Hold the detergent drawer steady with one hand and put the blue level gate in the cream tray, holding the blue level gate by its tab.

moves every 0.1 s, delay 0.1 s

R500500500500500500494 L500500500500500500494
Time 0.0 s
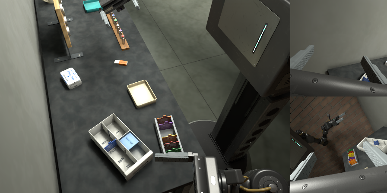C553 R479622431532507406413541473110e509637531 L504626289400507505506512599110e622659275

R499504493503502500500 L498504503499502498500
R498511481507505501487 L494512507498504495485
R496519468511507501500 L490520512497506492500
R494524461514509501492 L487524514497508490492
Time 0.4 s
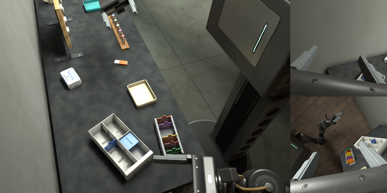C553 R479625426528513405411541479095e508637530 L503628292401511508510513599095e621658273

R493526458515511501500 L486526516497509489500
R494527458516512501491 L487527517497510488491
R494526459516512502500 L488527517497509489500
R494526459516511502491 L488527516496509489492
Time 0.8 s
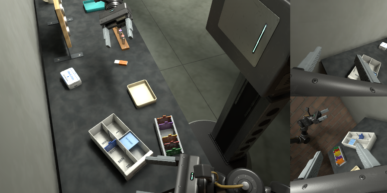C553 R476635409515533407410543501078e500640521 L497639298406527519524515596078e614654269

R494527458516511501500 L487527517496510488500
R494527458516511501491 L487527517496510488491
R494526458517512502500e468487453 L487527516496509488500
R494526459517511502492e467476455 L488527517496509489492
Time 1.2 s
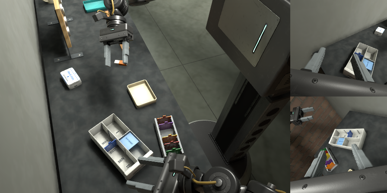C553 R474646392501552415410538523060e489641504 L492650305414542529538515591061e604651266

R495525460516511502500e468470453 L488526516497509489500
R495526460516511501491e471469446 L489527517497510489492
R495526460516512501500e473463441 L488527516496510488500
R494525460516512502493e477457437 L488526516496509488493
